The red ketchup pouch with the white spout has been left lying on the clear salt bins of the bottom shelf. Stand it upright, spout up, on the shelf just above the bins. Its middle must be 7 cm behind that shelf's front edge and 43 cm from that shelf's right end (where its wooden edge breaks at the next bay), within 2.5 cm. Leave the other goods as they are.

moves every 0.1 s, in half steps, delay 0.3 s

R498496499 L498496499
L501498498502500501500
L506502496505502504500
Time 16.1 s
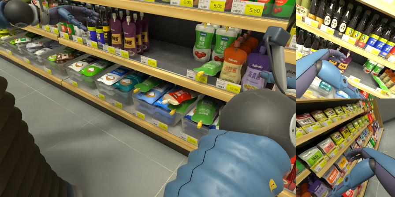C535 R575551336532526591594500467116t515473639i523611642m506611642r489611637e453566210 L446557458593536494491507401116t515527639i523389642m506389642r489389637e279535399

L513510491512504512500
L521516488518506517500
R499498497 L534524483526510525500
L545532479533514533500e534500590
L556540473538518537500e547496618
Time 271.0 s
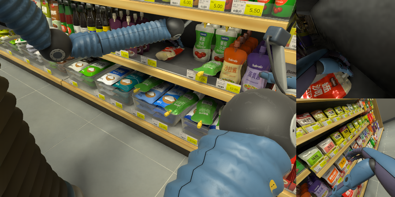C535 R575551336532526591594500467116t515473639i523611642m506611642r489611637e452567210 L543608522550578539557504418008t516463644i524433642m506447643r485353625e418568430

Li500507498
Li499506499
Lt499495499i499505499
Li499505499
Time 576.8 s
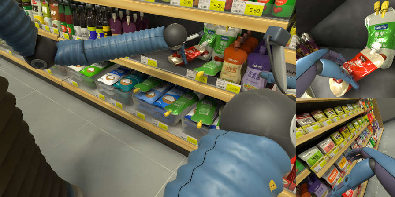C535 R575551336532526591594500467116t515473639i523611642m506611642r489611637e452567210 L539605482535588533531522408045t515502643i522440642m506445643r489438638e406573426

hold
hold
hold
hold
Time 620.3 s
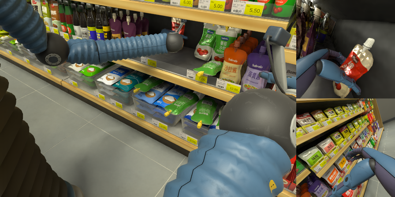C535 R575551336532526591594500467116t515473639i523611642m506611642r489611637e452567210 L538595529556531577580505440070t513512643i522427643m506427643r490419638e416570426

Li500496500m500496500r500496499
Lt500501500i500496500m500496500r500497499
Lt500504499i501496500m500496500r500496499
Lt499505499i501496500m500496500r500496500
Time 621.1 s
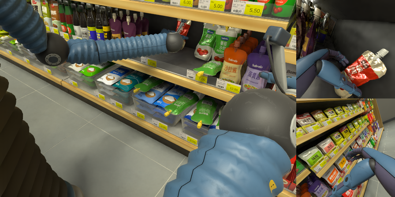C535 R575551336532526591594500467116t515473639i523611642m506611642r489611637e452567210 L538595529556531577580505440087t512518642i523416643m506416642r490409638e416570426

hold
hold
hold
hold
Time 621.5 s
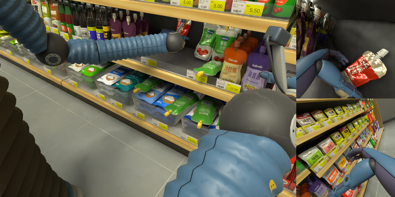C535 R575551336532526591594500467116t515473639i523611642m506611642r489611637e452567210 L538595529556531577580505440094t512523640i523414643m506414642r490409638e416570426

hold
hold
hold
hold
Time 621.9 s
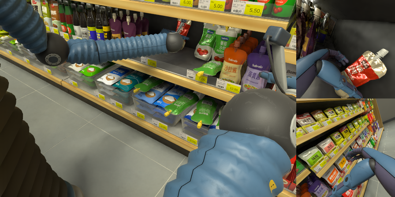C535 R575551336532526591594500467116t515473639i523611642m506611642r489611637e452567210 L538595529556531577580505440094t512523640i523414643m506414642r490409638e416570426

hold
L495494491
L491492485
L489490482
L489490482501502498500
L487492476e477508498
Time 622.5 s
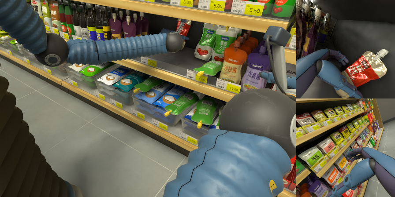C535 R575551336532526591594500467116t515473639i523611642m506611642r489611637e452567210 L537595527556531577580505440094t512523640i523414643m506414642r490409638e415571425

L484490473503504499500e470510497
L479488468503506497500e464512492
L477488463502510495500
L481486460502514495500
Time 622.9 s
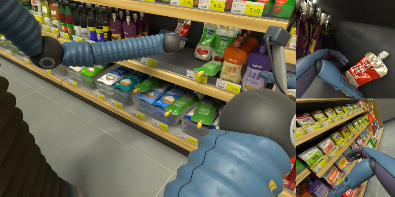C535 R575551336532526591594500467116t515473639i523611642m506611642r489611637e452567210 L534594523557530576579505439094t512523640i523414643m506414642r490409638e410573424

L483488459503518493500
L491488461503520493500
L499488464503522493500
L506486468503524493500
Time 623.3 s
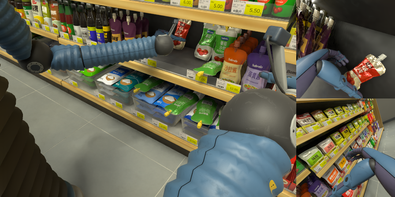C535 R575551336532526591594500467116t515473639i523611642m506611642r489611637e452567210 L531592514566527571573503431094t512523640i523414643m506414642r490409638e398576422

L507488470502526495500e460496521
L509488471502526495500e462494525
L512488473503526493500e467492524
L513488471503526493500
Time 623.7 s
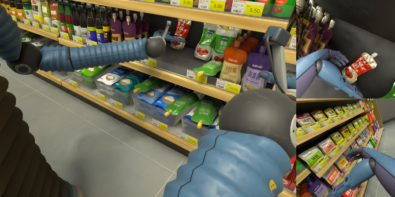C535 R575551336532526591594500467116t515473639i523611642m506611642r489611637e452567210 L532590507578522559560501420094t512523640i523414643m506414642r490409638e389576424

L514486474502526495500
L513488475501526494500
L513490475501524494500
L509490480502518495500
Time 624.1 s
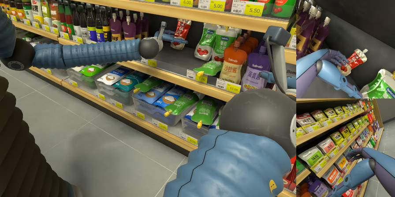C535 R575551336532526591594500467116t515473639i523611642m506611642r489611637e452567210 L536588500588518544544501410094t512523640i523414643m506414642r490409638e382574429

L506492487502512496500
L502494495
L501494498500502500500
hold
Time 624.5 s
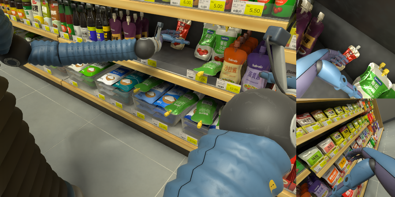C535 R575551336532526591594500467116t515473639i523611642m506611642r489611637e452567210 L539587496594514531532500405094t512523640i523414643m506414642r490409638e378573433

hold
Lt500501499i500506499m500495500r500494500
hold
Lt500501500m500495500r500494500
Lt500502500m500495500r500495500
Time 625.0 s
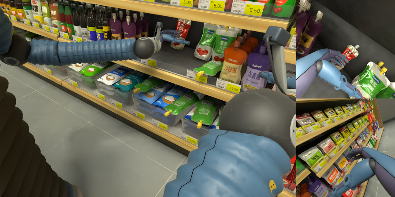C535 R575551336532526591594500467116t515473639i523611642m506611642r489611637e452567210 L539587496594514530531500405094t512523640i523416642m506413642r490407638e378572433

Lt500501500
Lt500499500m500497500
Lt500497501
Lt500499500
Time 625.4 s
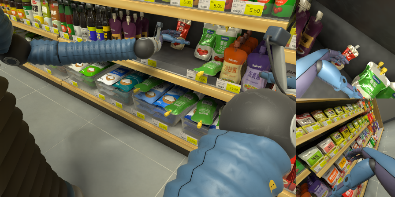C535 R575551336532526591594500467116t515473639i523611642m506611642r489611637e452567210 L539587496594514531531500405097t512525639i523420642m506406642r490400638e378572433

Lt500501500
Lt500500499
Lt500499500
Lt500499500
Lt500498501
L504494500501502498500t501497501
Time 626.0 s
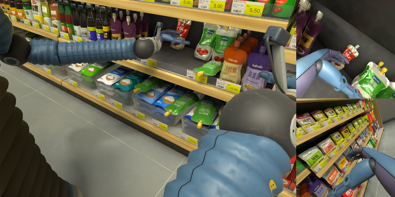C535 R575551336532526591594500467116t515473639i523611642m506611642r489611637e452567210 L539587496594514531531500405095t512522640i523420642m506405642r490399638e378572433

L515494500501504498500
L530492503502508496500
L544492505502510496500t500498500
L551490508502512496500t500498500
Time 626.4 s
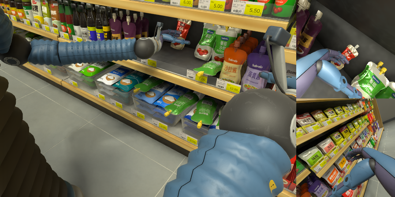C535 R575551336532526591594500467116t515473639i523611642m506611642r489611637e452567210 L541587496595513529530500404092t512519641i523420642m506405642r490399638e379572433

L554490507500514496500t500497501
L554490507500514496500t500497501e545486521
L553490509502512496500t500497500
L547488508502512496500t500500499
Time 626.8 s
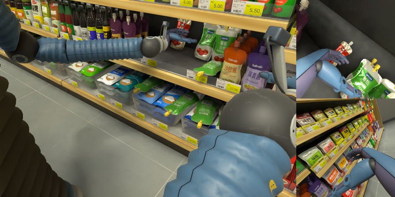C535 R575551336532526591594500467116t515473639i523611642m506611642r489611637e452567210 L551586497597510521521500402090t513517641i523420642m506405642r490399638e387571436

L538490504502510496500t500499500
L523492504501506498500t500501499
L509494500t500502500
Lt500502500
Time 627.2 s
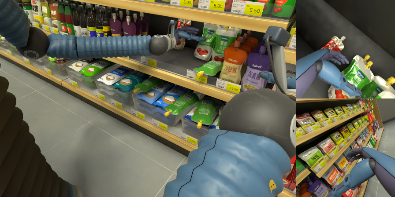C535 R575551336532526591594500467116t515473639i523611642m506611642r489611637e452567210 L561584498599507513513500401090t512517642i523420642m506405642r490399638e395568439

hold
Lt500501500
Lt500501500
hold
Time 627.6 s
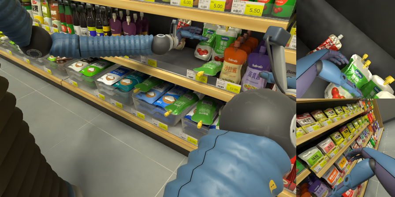C535 R575551336532526591594500467116t515473639i523611642m506611642r489611637e452567210 L563584498599507512512500401091t512518641i523420642m506405642r490399638e396568440

hold
Lt500501500
L501494498t500501500
L505494498
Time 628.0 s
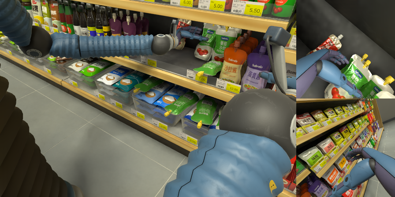C535 R575551336532526591594500467116t515473639i523611642m506611642r489611637e452567210 L563584498599507512512500401092t512519641i523420642m506405642r490399638e396568440

L510494498
L512494497t500501500
L513494495
L512494492t500501500
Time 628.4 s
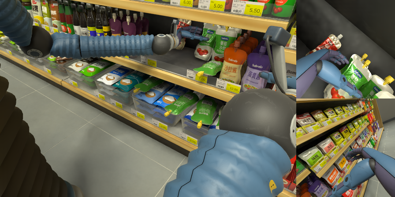C535 R575551336532526591594500467116t515473639i523611642m506611642r489611637e452567210 L564584498599507512512500401092t512520641i523420642m506405642r490399638e398568439

L509494489t500501500
L508494488
L505494485t500501500
L500492485
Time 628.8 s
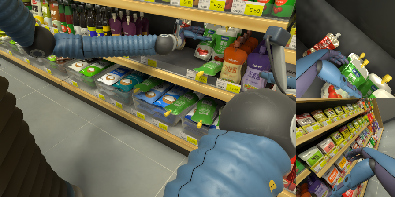C535 R575551336532526591594500467116t515473639i523611642m506611642r489611637e452567210 L567584497599507512512500401094t512521641i523420642m506405642r490399638e400568438

L497492483t500501500
L496494485
L494494484t500501500
L493492486t500501500
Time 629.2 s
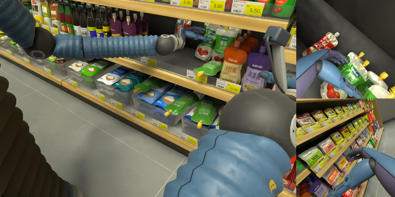C535 R575551336532526591594500467116t515473639i523611642m506611642r489611637e452567210 L567583494599507512512500401095t512522641i524419642m506405642r490399638e400568437

L491492485
L491494487t500501500
L491494487t500499500
L492492490t500499500
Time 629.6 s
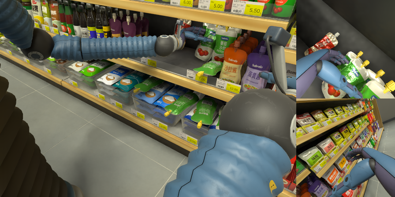C535 R575551336532526591594500467116t515473639i523611642m506611642r489611637e452567210 L566583491599507512512500401096t512522640i523419642m506405642r490399638e398569436

L491492491t500498501
L494494495t500498501
Lt500498500
Lt500501500
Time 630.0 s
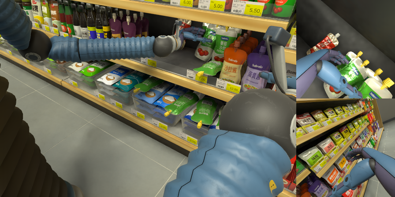C535 R575551336532526591594500467116t515473639i523611642m506611642r489611637e452567210 L564583489599507512512500401094t512521641i523420642m506405642r490399638e396570436

Lt500501499
Lt500498500
Lt500498501
Lt500497501
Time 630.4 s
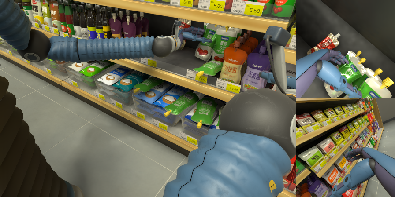C535 R575551336532526591594500467116t515473639i523611642m506611642r489611637e452567210 L564583489599507512512500401094t512521641i523420642m506405642r490399638e396570436

hold
Lt500501499
Lt500501499
Lt500499500
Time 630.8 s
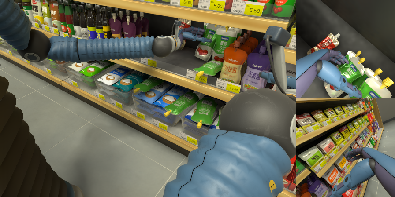C535 R575551336532526591594500467116t515473639i523611642m506611642r489611637e452567210 L564583489599507512512500401090t512517642i523420642m506405642r490399638e396570436

hold
Lt501498500
Lt500504499i501503501m500498500r500498500
Lt500502500
Lt500501500r500499500
Lt499504499i500503501
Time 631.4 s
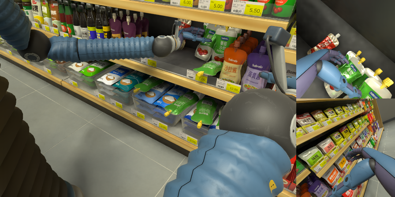C535 R575551336532526591594500467116t515473639i523611642m506611642r489611637e452567210 L564583489599507512512500401089t513516641i523420642m506405642r490399638e396570436

Li500504500
Li500504500
Lt500503499i499505500
Li499504500
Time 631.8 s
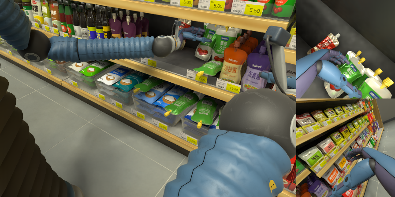C535 R575551336532526591594500467116t515473639i523611642m506611642r489611637e452567210 L564583489599507512512500401093t512521640i524424643m506403642r489398638e396570436

Li499504500
Lt500499500i500505499
Lt500499500
Lt500501500i500504500
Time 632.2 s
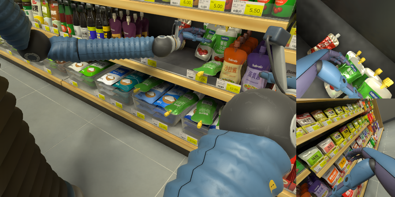C535 R575551336532526591594500467116t515473639i523611642m506611642r489611637e452567210 L564583489599507512512500401094t512525639i523430643m506403642r489398638e396570436

Lt500504499
Lt500502499
Lt499500500
Lt500496502
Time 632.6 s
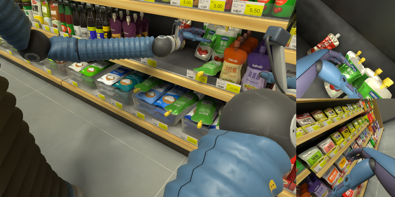C535 R575551336532526591594500467116t515473639i523611642m506611642r489611637e452567210 L564583489599507512512500401092t512525639i523435642m506403642r489398638e396570436

Lt500499500
hold
hold
Lt500502500
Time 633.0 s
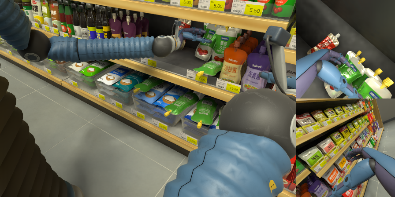C535 R575551336532526591594500467116t515473639i523611642m506611642r489611637e452567210 L564583489599507512512500401091t511525639i523436643m506403642r489398638e396570436

hold
Lt500502499i500496500
Lt501507496i500484500m500493498r500498499
Lt502514491i500460496m500481493r500490496
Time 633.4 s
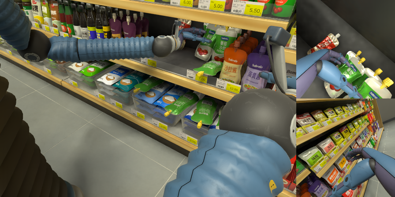C535 R575551336532526591594500467116t515473639i523611642m506611642r489611637e452567210 L564583489599507512512500401093t511527638i523436643m506403642r489398638e396570436

Lt504517489i500442487m500476490r500483493
Lt503515488i499449483m500476488r500472485
hold
Lm500489494
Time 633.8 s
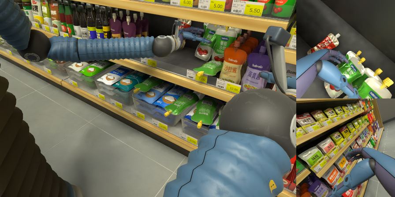C535 R575551336532526591594500467116t515473639i523611642m506611642r489611637e452567210 L564583489599507512512500401116t513541630i523394639m506385636r489387634e396570436

Li500497498m500493496r500495497
hold
Li502502502m500501502r499501502
Li503505502m500501502r499503502
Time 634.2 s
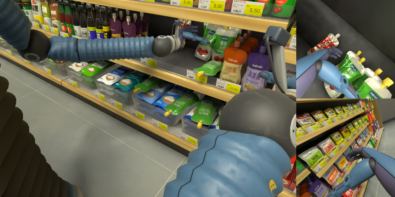C535 R575551336532526591594500467116t515473639i523611642m506611642r489611637e452567210 L564583489599507512512500401116t515549622i523365626m506367626r489366621e396570436

Li503505502m500501502r499503502
Li503505502m500502502r499504502
Li503505502r500503502
Li503504502m500503502r500503502
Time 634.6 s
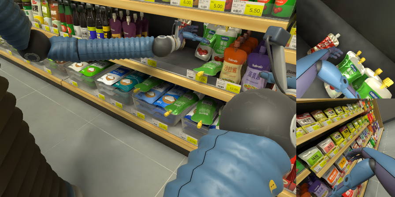C535 R575551336532526591594500467116t515473639i523611642m506611642r489611637e452567210 L564583489599507512512500401116t515549622i525370627m507367627r488367623e396570436

Li503504502m500503502r500503502
Li503503502m500503502r500503502
Li502504502m500503502r500503502
Li500504502m500503502r500503502
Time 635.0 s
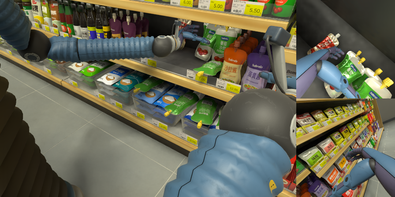C535 R575551336532526591594500467116t515473639i523611642m506611642r489611637e452567210 L564583489599507512512500401116t515549622i529375630m506370630r488371625e396570436

Li500504502m500504502r500503502
Li499503502m500504502r500503502
Li500504502m500504502r500503502
Li499504502m500504502r500504502
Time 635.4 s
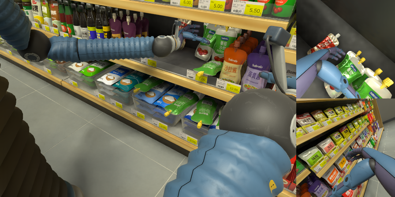C535 R575551336532526591594500467116t515473639i523611642m506611642r489611637e452567210 L564583489599507512512500401116t515549622i531380633m506374633r488375628e396570436

Li499504502m500504502r500504502
Li499504502m500504502r501504502
Li500504501m500504501r501504502
Li500505501m500504501r500504502
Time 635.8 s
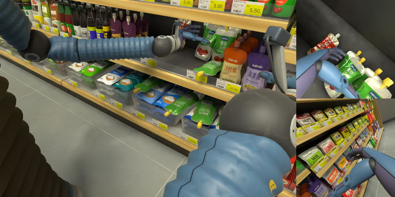C535 R575551336532526591594500467116t515473639i523611642m506611642r489611637e452567210 L564583489599507512512500401116t515549622i530385635m506380635r488380631e396570436

Li500504501m500504501r500504502
Li499503501r500504502
Li499503501m500503501r500504501
Li499503501m500503501r500504501
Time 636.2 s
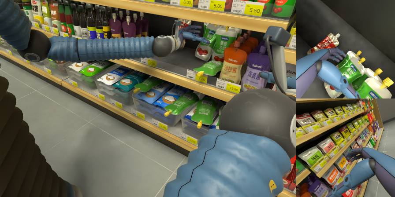C535 R575551336532526591594500467116t515473639i523611642m506611642r489611637e452567210 L564583489599507512512500401116t515549622i530390637m506385637r489385633e396570436

Li500503501m500503501r500504501
Li500503501m500503501r500503501
Li500503501m500503501r500503501
Li500503501m500503501r500503501
